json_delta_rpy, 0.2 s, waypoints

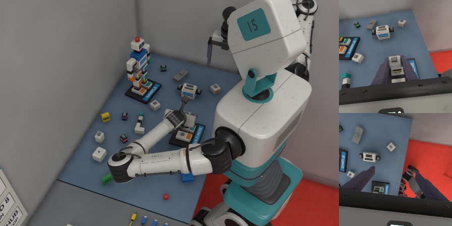R 376 -279 248, 1 -1 -100, -93 -37 0, 128. L 385 -40 103, 27 -68 -68, -93 -38 0, 36. Base. Camera -293 857 1389, 43 -50 -75, -75 -66 1

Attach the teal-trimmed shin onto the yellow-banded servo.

{"right": {"position": {"x": -0.9, "y": 0.2, "z": -1.0}, "rotation": {"roll": -0.3, "pitch": 0.8, "yaw": -0.1}}, "left": {"position": {"x": 0.0, "y": 0.0, "z": -4.0}, "rotation": {"roll": 0.1, "pitch": 0.1, "yaw": -0.1}, "grip": 0.21}, "base": {"forward": 0.1, "left": 0.0, "turn_left": 0.0}}
